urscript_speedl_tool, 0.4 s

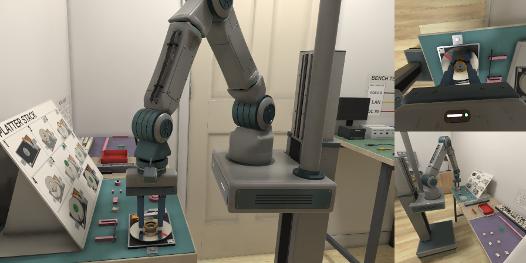R -92 355 635, -1 100 -1, -98 -1 -19, 32. Base. Camera 391, 1 22 98, 100 -4 0

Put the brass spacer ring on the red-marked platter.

speedl(in_tool([0.000, 0.000, 0.014, 0.00, 0.00, 0.00]), a=5)
rq_move(193)
set_base([0.000, 0.000, 0.000])
